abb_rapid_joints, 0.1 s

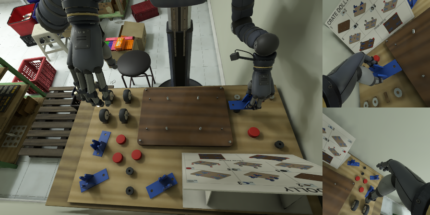R joints 72 37 -49 105 -130 100 -131, 585 -178 1237, 0 0 -100, 100 0 0, 96, tips 15 -12 123, 21 106 124, 4 106 125, -13 107 122, -28 104 102. L joints -3 13 5 119 12 -79 3, 463 282 943, 0 1 -100, -100 -2 0, 33, tips 14 -21 127, 22 -69 127, 3 -70 128, -9 -33 67, -20 -34 61. Torso joints 841. Camera 840 -1 1548, -50 -12 -86, -5 99 -11
T_ROB_R: MoveAbsJ [72.2,37.2,-49.2,104.9,-129.5,99.9,-131.5], vmax, fine, tool0;
T_ROB_R: g_MoveTo 96.0;
T_ROB_R: Set_thumb [14.9,-12.0,123.1];
T_ROB_R: Set_index [21.1,105.6,124.2];
T_ROB_R: Set_middle [3.9,106.3,125.3];
T_ROB_R: Set_ring [-12.6,106.7,121.6];
T_ROB_R: Set_little [-28.1,104.4,102.2];
T_ROB_L: MoveAbsJ [-3.4,13.2,4.8,119.2,12.3,-78.8,3.4], vmax, fine, tool0;
T_ROB_L: g_MoveTo 33.5;
T_ROB_L: Set_thumb [13.6,-20.9,127.0];
T_ROB_L: Set_index [22.1,-69.1,126.9];
T_ROB_L: Set_middle [2.9,-69.6,127.8];
T_ROB_L: Set_ring [-8.8,-33.1,67.2];
T_ROB_L: Set_little [-19.6,-34.1,61.1];
Set_torso [840.6];

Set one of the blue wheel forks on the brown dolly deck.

T_ROB_R: MoveAbsJ [72.1,37.3,-49.1,105.0,-129.5,99.8,-131.5], vmax, fine, tool0;
T_ROB_L: MoveAbsJ [-5.4,13.1,-3.1,123.9,7.0,-80.4,10.8], vmax, fine, tool0;
T_ROB_L: g_MoveTo 18.4;
T_ROB_L: Set_thumb [16.8,-68.2,110.6];
T_ROB_L: Set_index [20.7,-46.6,119.7];
T_ROB_L: Set_middle [4.2,-48.7,119.3];
T_ROB_L: Set_ring [-9.0,-33.0,67.4];
T_ROB_L: Set_little [-18.8,-34.3,60.9];
